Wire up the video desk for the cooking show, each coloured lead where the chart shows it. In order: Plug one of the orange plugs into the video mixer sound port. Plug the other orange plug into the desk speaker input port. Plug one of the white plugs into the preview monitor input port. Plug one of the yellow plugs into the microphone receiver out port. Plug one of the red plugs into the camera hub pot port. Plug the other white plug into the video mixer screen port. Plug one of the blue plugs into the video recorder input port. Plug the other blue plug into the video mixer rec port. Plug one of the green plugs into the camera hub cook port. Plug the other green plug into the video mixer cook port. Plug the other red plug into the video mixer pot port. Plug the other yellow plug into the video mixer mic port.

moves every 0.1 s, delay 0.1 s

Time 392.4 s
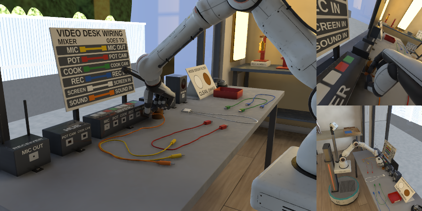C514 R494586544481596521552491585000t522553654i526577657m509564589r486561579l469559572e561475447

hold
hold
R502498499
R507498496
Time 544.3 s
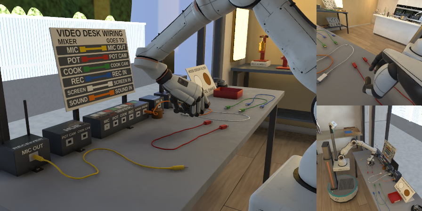C514 R534577515514591539595499468013t524543655i524591656m509562606r486557593l470556584e558475435

R507500507500510501500
R503500502
hold
hold
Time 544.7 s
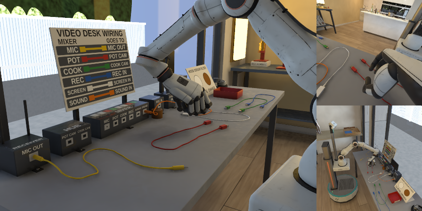C514 R537578518520591536588500453013t524543655i524591656m509562606r486557593l470556584e557479440

R504500505501507500500
R509501510501515500500
R512503513500518500500
R512504513500518500500
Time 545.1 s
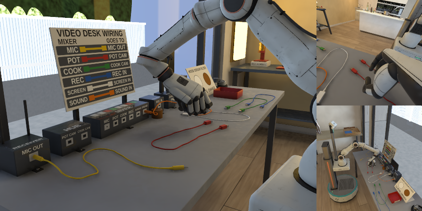C514 R539578520523591534583500444013t524543655i524591656m509562606r486557593l470556584e557482444

R512507513501516500500
R512509512501512500500
R510513510500507500500
R508514506
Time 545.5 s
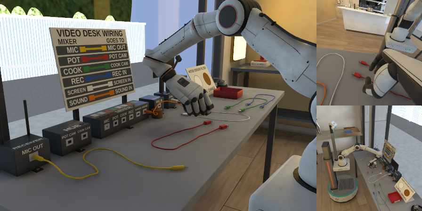C514 R544581526531591528567500426013t524543655i524591656m509562606r486557593l470556584e557491453

R505510503
hold
hold
hold
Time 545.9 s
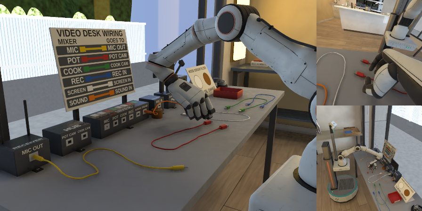C514 R546585528532591527565500424013t524543655i524591656m509562606r486557593l470556584e557494455

R505502502
R511506506
R515510508501500500500
R515512508
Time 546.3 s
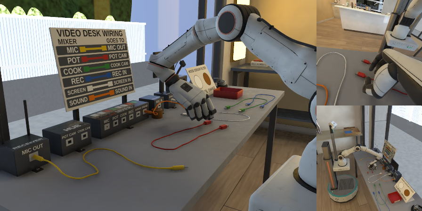C514 R548586529532591527565500424013t524543655i524591656m509562606r486557593l470556584e558494456

R511513505500499500500
R506513503500499500500
R503511501
R502507500
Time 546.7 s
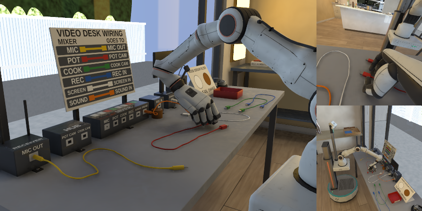C514 R553592532532591528566500425013t524543655i524591656m509562606r486557593l470556584e559496458

R501503499
hold
hold
Rt499505500i500496500
hold
